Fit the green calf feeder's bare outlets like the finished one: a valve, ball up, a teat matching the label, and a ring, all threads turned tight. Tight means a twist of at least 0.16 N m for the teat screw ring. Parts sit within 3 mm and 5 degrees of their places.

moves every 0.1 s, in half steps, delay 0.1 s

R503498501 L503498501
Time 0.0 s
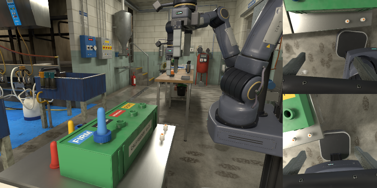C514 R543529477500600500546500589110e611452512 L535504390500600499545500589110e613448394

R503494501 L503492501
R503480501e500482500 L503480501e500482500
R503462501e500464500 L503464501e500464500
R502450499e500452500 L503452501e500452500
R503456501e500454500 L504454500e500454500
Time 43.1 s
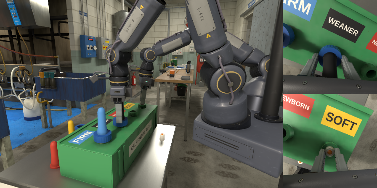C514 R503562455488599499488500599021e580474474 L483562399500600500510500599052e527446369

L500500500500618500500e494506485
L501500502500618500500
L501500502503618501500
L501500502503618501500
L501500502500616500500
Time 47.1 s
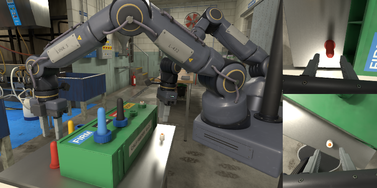C514 R525573425488599497476500597042e582465463 L428571380501600500594499467046e496477362

hold
hold
hold
R504522498 L504498498
R504546498
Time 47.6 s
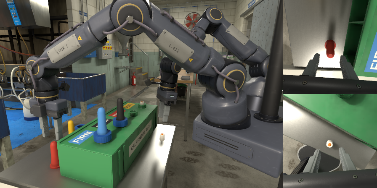C514 R525573425488599497476500597042e582465463 L428571380500600500594500467046e497477362

R504568498
R502576499
R504568498
R504548500500500500500
R504524500
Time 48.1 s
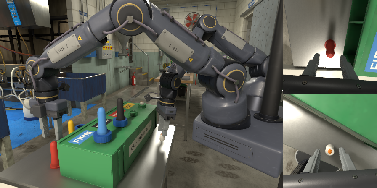C514 R525590425489599497476500597042e576473459 L428571380500600500594500467046e497477362

hold
hold
R503498501500500500475
hold
hold
R502498499
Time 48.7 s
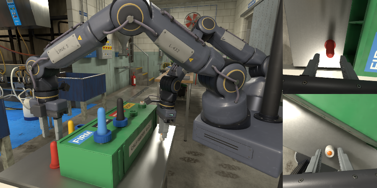C514 R526592425489599497476500597028e574475459 L428571380500600500594500467046e497477362

hold
hold
R502496499500500500494
R502478499
R502454499
R504422498
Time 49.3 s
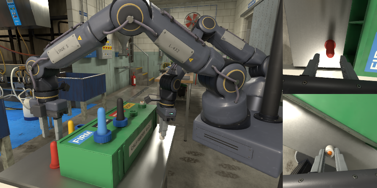C514 R525589425489599497476500597021e575475459 L428571380500600500594500467046e497477362

R503400496500498500500e538454520
R503392489e538454516
R499398485e533462507
R480414484e517480498
R453432489e494504494
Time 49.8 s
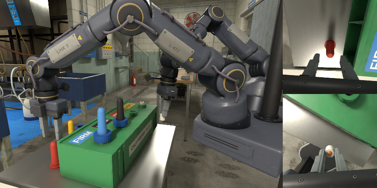C514 R525565423489599497475500597021e584463462 L428571380500600500594500467046e497477362

R426450502500498500500
R405458513
R397462520
R401466520
R421474518
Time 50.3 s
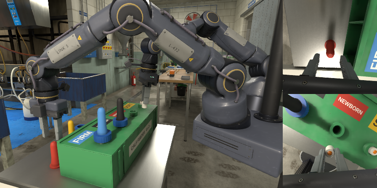C514 R503553424490599496474501597021e578470460 L428571380500600500594500467046e496477362

R448482513
R473488505
R492494502501500502500
hold
hold
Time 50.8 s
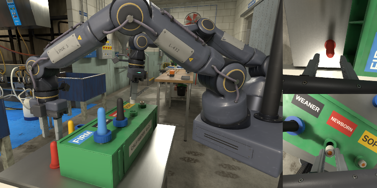C514 R493550427489599497474500597021e572478456 L428571380500600500594500467046e497477362

R502514499
R502528499
R504540500
R504538500
R504534500
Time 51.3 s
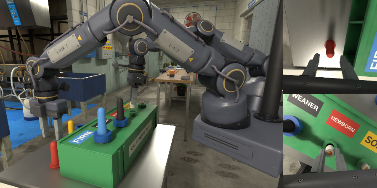C514 R493556427489599497474500597021e571480456 L428571380500600500594500467046e497477362

R503528501
R503522501
R503516501
R504510500
R504508498
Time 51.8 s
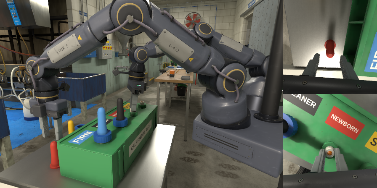C514 R493562427489599497474500597021e570482456 L428571380500600500594500467046e497477362

R502502499
hold
hold
R503498501501500502521 L504514500
L504534500
L504556498499500498500
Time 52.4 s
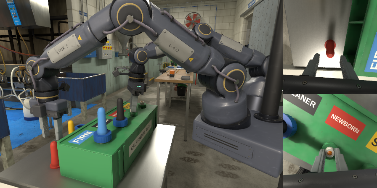C514 R493563427489599497474500597021e570482456 L428572380500600500594500467046e496477362

L504564498
R504500498 L504556500
L504538500
L504518498
L502504499
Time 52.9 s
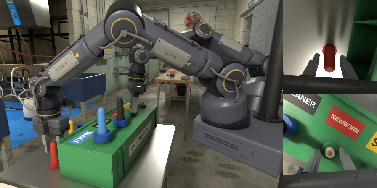C514 R493563427488599497474500597042e570482456 L429586380501600500594499467046e492484362

hold
L503496501500500500474
hold
hold
hold
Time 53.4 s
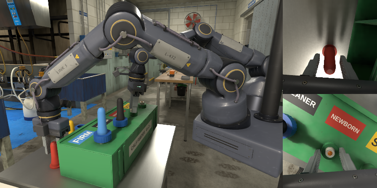C514 R493563427488599497474500597042e570482456 L429586380501600500594499467038e492485362

hold
hold
R505496502 L502494499
R512482509500504500500 L503478501501494502500
R525468521499508498500 L503454501501490502500
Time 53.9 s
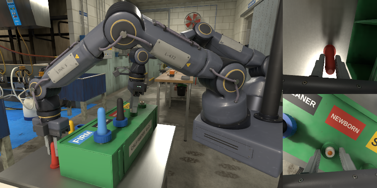C514 R493563427488599497474500597042e570482456 L428586380501600500595499467023e492485362

R548462542499512498500 L506424503498484501496
R570466562501516497500e549442557 L508402510500478500500e524454503
R584472575501518497500 L512392518500474500500
R585478577501516497500 L516396525500476500500
R586478578501518497500 L523408538500476500500
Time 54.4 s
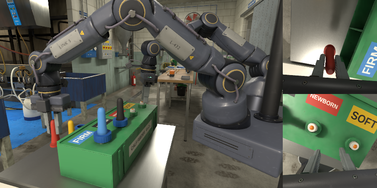C514 R508555441490599499487500599042e580469467 L430565382500600500599500485021e498474363

R586480578500518496500 L530426550500476500500
R589480579500518496500 L538448566500476500500
R588480577501516497500 L548466576500476500500
R589480579501518497500 L565478581501474497500
R589480579500518496500 L578482576502474499500
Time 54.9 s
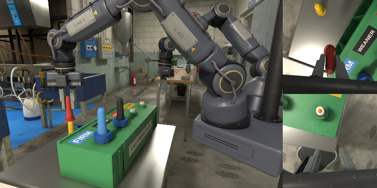C514 R529550461492600501502500600042e599456479 L439550398500600499600500506021e505462369

R589480579500518496500 L590484569500474500500
R588480577498518496500 L597484561500476500500
R589480579499518498500 L603486555500476500500
R586480578501516497500 L603488551500476500500
R589480579500518496500e580486513 L607488546499474498500
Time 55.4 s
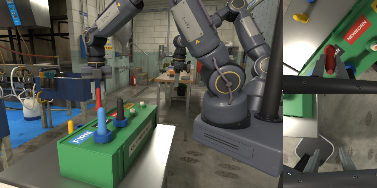C514 R552545482494600501518500598042e621448486 L462547415500600500596500529021e516452373

R588480577500518496500 L605488543501474497500
R589482579500518496500 L606488540502474499500
R586480578501518497500 L599488535500476500500
R589480579498518496500 L579490528500480500500
R586480578498518496500 L553492519500486500500
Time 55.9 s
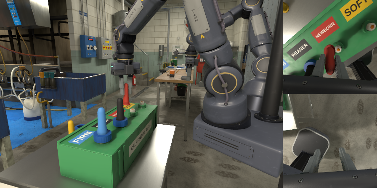C514 R573540502497600501534500594042e641445486 L488544425500600499587500549021e528444373

R582482576501518497500 L528496510
R577482570501516497500 L510498501501498497500
R566486558501514497500
R543490538499510498500
R523494517
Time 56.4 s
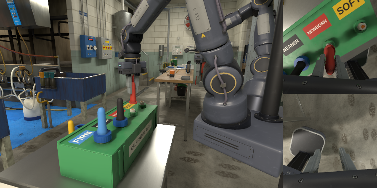C514 R592537520499600500546500589042e653443483 L493543427501600500585500553021e531443373

hold
hold
hold
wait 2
R499500498
hold
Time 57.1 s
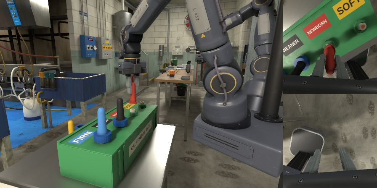C514 R594536521500600500547500588042e654443483 L493543427501600500585499553021e531443373

hold
hold
L502514499499500503500
L502530499
L503538496
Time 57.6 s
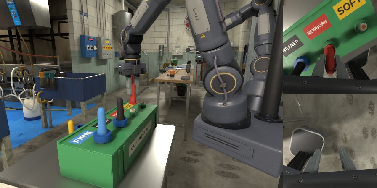C514 R594536521500600500547500588042e653443483 L493545427500600499585500553021e530443373

L501532497
L501524497e480510502
L502516499
L502512499
L502512499
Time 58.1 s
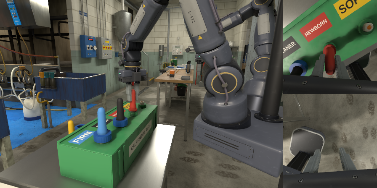C514 R594536521500600500547500588042e653443483 L493552427499600499585501553022e526445374

L502512499
hold
hold
hold
L504500498500500500521
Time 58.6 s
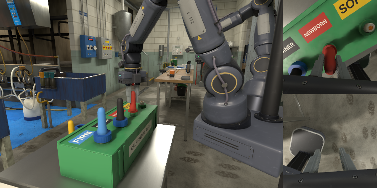C514 R594536521500600500547500588042e653443483 L493553427500600500585501553025e525446375

hold
hold
hold
hold
hold
hold
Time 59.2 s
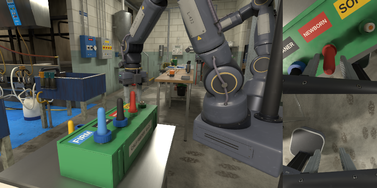C514 R594536521500600500547500588042e653443483 L493554427500600500585500553046e525446375

hold
L501486497500494500500
L502468499500484500500
L498448501500472500500
L490436503501460502500
L471446509500450500500
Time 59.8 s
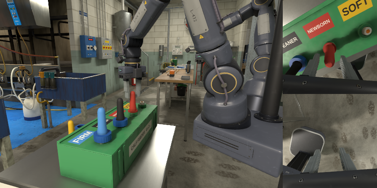C514 R594536521500600500547500588042e653443483 L492546427500600500577500564046e528444373

L444472519500448500500
L420500528500450500500
L405520531500450500500
L399532532500448500527
L399538532501448502500
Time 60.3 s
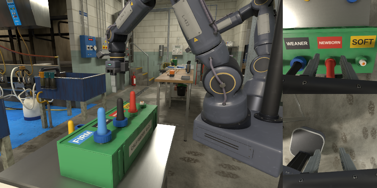C514 R594536521500600500547500588042e653443483 L474544433500600499540500592046e521448378

L400538534501448502500
L400540534501448502500
L402540533501450502500e435570552
L402538533501450502500
L402540533501450502500
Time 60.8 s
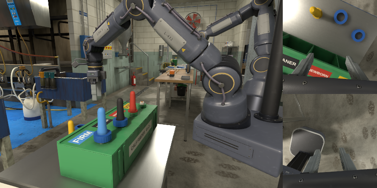C514 R594536521500600500547500588042e654443483 L448554442500600499495501600073e503463392

L403544535501450502500
L413550529501448502500
L433556523501448502500
L458556514499454503500
L481550508501464502500
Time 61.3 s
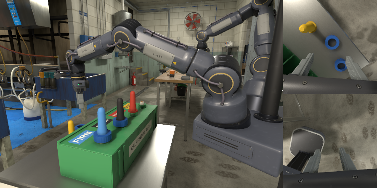C514 R593536521500600500547500588042e654443483 L427567450500600500451500587073e491486407

L496534502501478502500
hold
L504502498
hold
L502498499500500500500
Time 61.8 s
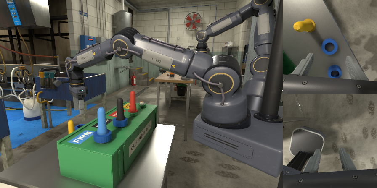C514 R594536521500600500547500588042e654443483 L425573450500600500440500580073e489493410

hold
hold
hold
L504512498
L504528498
L504550498
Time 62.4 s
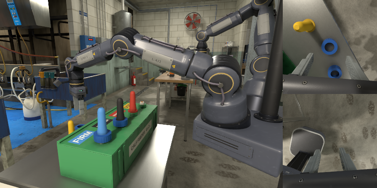C514 R594536521500600500547500588042e654443483 L425574450500600500440500580073e489493410

L502562499
L502568499
L502560499
L504546498
L502532499
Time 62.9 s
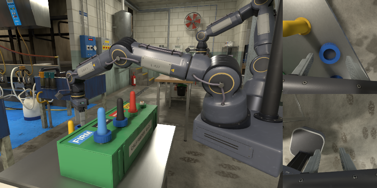C514 R594536521500600500547500588042e654443483 L425589450500600499440501580073e487502411

L502514499
hold
hold
L503498501500500500471
hold
hold
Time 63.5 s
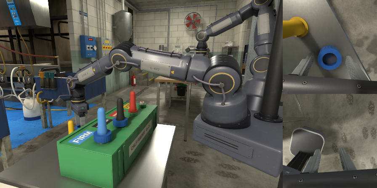C514 R594536521500600500547500588042e654443483 L425594450500600500440500580073e487505412

hold
hold
hold
L504494498501498502500
L505476497501492502500
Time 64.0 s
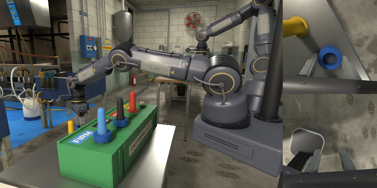C514 R594536521500600500547500588042e654443483 L425594450500600500440500580053e487505412

L509454495500486500500
L523426492500478500500e507438480
L537406489500470500500e519410472
L550394484500466500500
L559398479501466497500
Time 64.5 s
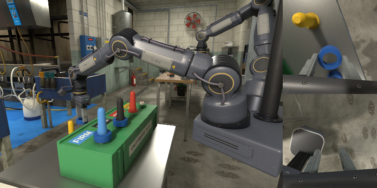C514 R593536521500600500547500588042e654443483 L429580449499600500428499570053e489491407

L567404477499466498500
L573410476499466498500
L581416474500464500500
L586422469500466500500
L591426466499466498500
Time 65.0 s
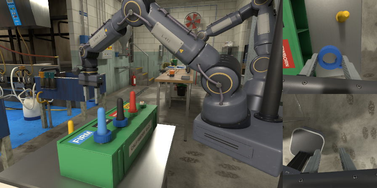C514 R594536521500600500547500588042e654443483 L446557443499600500411499545053e502465399

L595430466499466498500
L597436465499464498500
L600440466499466498500
L602444465499466498500
L602450465500466500500
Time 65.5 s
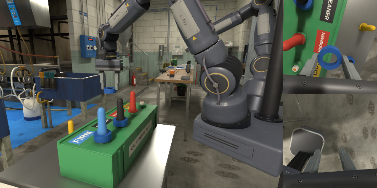C514 R594536521500600500547500588042e653443483 L470540435499600500401500516053e522447387

L594464467500466500500
L581482469499466498500
L557506478501472497500
L530522488501480497500
L513520495
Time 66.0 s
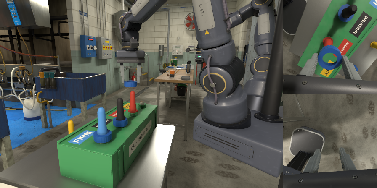C514 R594536521500600500547500588042e653443483 L492533427500600500401500486053e537440373

L505508497500496500500
hold
L502498499
L502502499
L500520500500496500500
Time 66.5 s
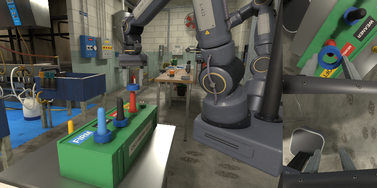C514 R594536521500600500547500588042e653443483 L493536427500600500402500481053e537440373

L499542498498490501500
L499570498498484501500
L499586498500478500500
L501584497500476500500
L502568499501476502500e465518528
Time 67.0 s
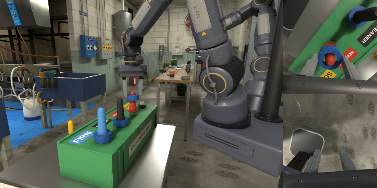C514 R594536521500600500547500588042e653443483 L493549427500600499404500471053e531442379

L502546499501480502500
L501530497500486500500
L501516497500494500500
L502510499500504500500
L502504499500546500500
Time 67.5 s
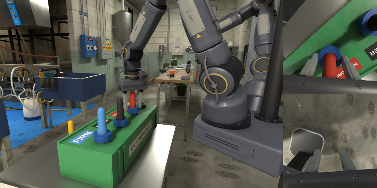C514 R594536521500600500547500588042e654443483 L493561427500600500410500457053e525445385

L502500499500590500500
L502500499500612500500
L502500499500618500500
L502500499500618500500
L502500499500618500500
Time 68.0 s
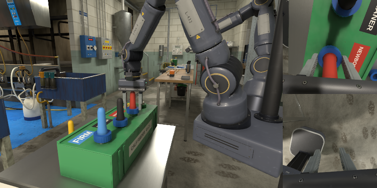C514 R594536521500600500547500588042e653443483 L493562427500600499404500528053e524446383

L502500499500616500500
L502500499500616500500e487508484
L502500499500618500500
L502500499502616499500
L502500499500620500500
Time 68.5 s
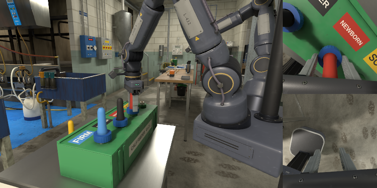C514 R594536521500600500547500588042e653443483 L493562427500600500475500597053e522447380

L502500499500620500500
L502500499500616500500
L502500499500616500500
L502500499500618500500
L502500499500616500500e485512485
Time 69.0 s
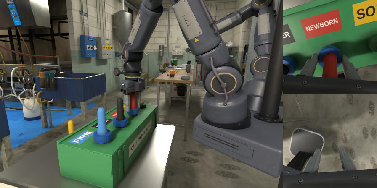C514 R594536521500600500547500588042e653443483 L493562427500600500572500570053e520449377

L502500499500618500500
L502500499500618500500
L502500499500616500500
L502500499500618500500
L502500499500618500500
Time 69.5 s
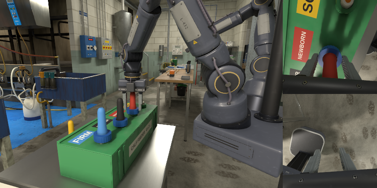C514 R594536521500600500547500588042e653443483 L493562427500600500596500474053e517451374

L502500499500616500500
L502502499500616500500e483516482
L502502499500620500500
L502502499500618500500
L502502499500612500500
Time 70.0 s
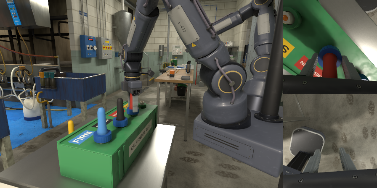C514 R594536521500600500547500588042e653443483 L493562427500600500526500403053e514454370

L502502499500588500500
L502502499500562500512
L502500499500530500500
L502500499500510500500
hold
